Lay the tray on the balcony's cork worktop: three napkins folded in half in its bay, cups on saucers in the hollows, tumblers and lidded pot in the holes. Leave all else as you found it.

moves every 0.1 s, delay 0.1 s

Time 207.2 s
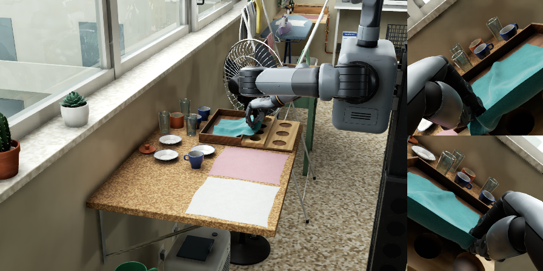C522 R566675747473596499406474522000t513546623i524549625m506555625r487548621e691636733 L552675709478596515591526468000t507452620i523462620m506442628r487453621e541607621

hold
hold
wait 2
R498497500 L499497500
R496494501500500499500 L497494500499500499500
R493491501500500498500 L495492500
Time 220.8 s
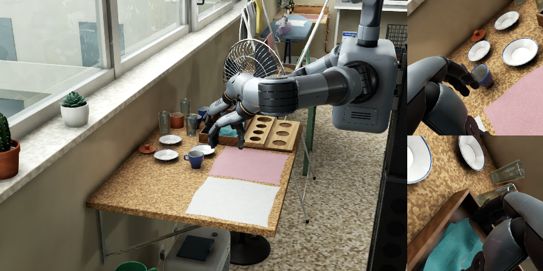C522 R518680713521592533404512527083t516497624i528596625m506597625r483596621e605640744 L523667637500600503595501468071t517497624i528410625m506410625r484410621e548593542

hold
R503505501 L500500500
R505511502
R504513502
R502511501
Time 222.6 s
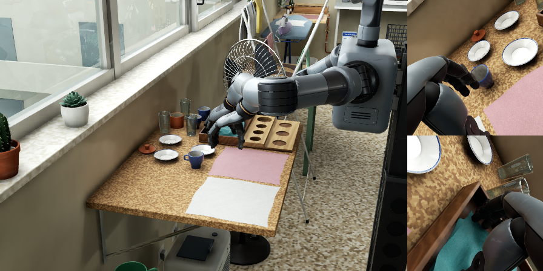C522 R520687713521592533404512527083t516497624i528596625m506597624r483596621e607642743 L523667637500600502595501468071t517497624i528410625m506410625r484410621e548593542

R502502495
R502502494
R501502494
R501502494
R502502494
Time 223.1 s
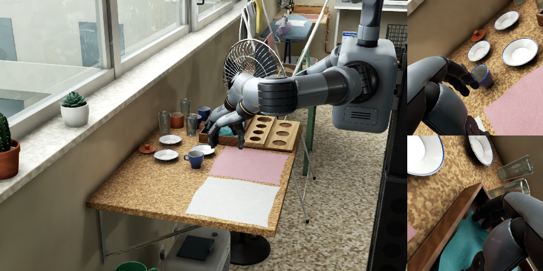C522 R520687712520592533404511527083t516497624i528597624m506597625r483596621e607642743 L523667637500600502595501468071t517497624i528410625m506410625r484410621e548593542

R502502494
R502502494
R502502494i500498501
R502502495
R501502495
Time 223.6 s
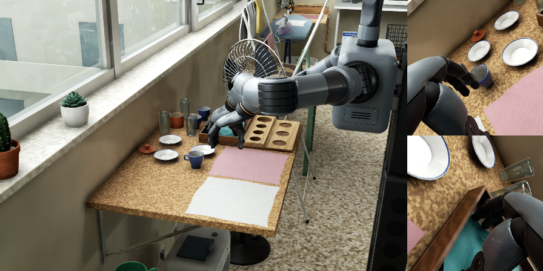C522 R521687709520592533404511527084t516497624i528598624m506597625r483596621e607643742 L523667637500600502595501468071t517497624i528410625m506410625r484410621e548593542

R501502496i500497501
hold
hold
R501497499t500503500i500497500m500497500r500498500
R501491499t500505500i500496500m500495500r500496500
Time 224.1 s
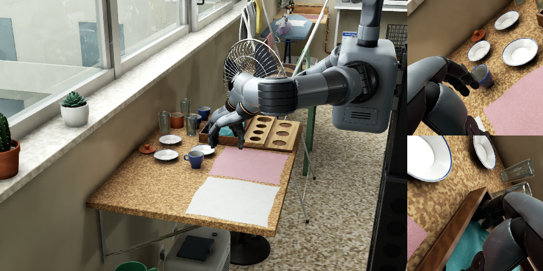C522 R521686708521592533404512527082t517498624i528596625m506596624r483596621e606643741 L523667637500600502595501468071t517497624i528410625m506410625r484410621e548593542

R500483500499500500500m500495500
R501478500497500501500t500504500i500497499m500496500r500496500
R505476498494500504500t500502500i500497500
R509477496491500506500i500501500m500499500r500496500
R511479494490500506500t500506500i500499500m500498500r500499500
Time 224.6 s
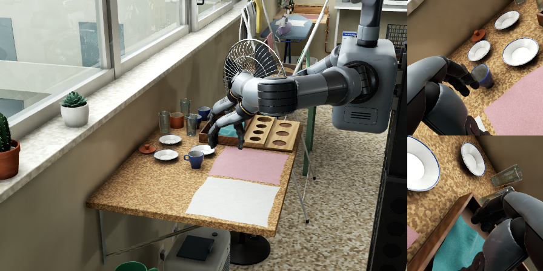C522 R523675707515596525404509526072t517503624i528592625m506591624r483591621e609642744 L523667637500600502595501468071t517497624i528410625m506410625r484410621e548593542

R511481492490500506500t500501500m500499500
R511483490491500506500t500499500m500500501
R510484488491499505500i500499500m500501500
R509486486492498504500
R508490487494499503500
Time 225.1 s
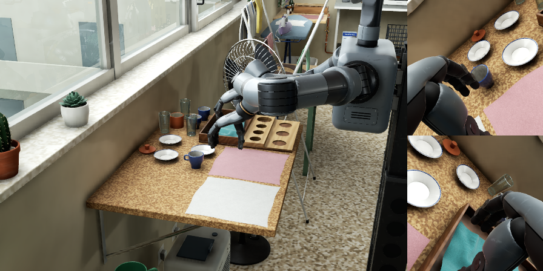C522 R528667701506599510403503524070t517504624i528590625m506590625r484590621e616643747 L523667637500600502595501468071t517497624i528410625m506410625r484410621e548593542

R507493490495500503500
R505495492496499502500e505500502
hold
hold
hold
